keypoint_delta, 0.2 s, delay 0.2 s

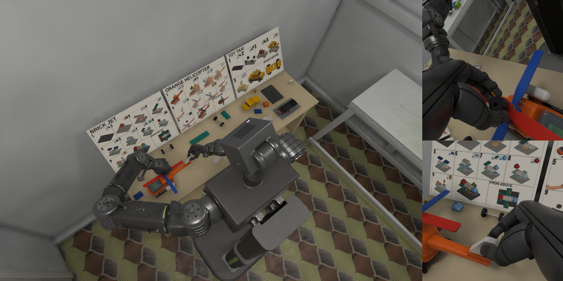R -81 1291 567, -51 77 -39, -61 0 79, 0, tips 13 30 104, 14 46 106, 6 38 52, -9 36 47, -18 35 43. L -207 1255 468, -3 100 2, -99 -3 -15, 22, tips 14 -20 105, 20 -54 106, 5 -55 105, -8 -34 51, -18 -33 46. Base. Camera 1404, 2 89 46, 100 -2 0

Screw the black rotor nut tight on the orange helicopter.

R500500500503500495498500503t500512496i502489496m500500500r500500500l500500500 L500499501494500459503499539t499512499i500486499m500487499r500500502l500500502 B500500500
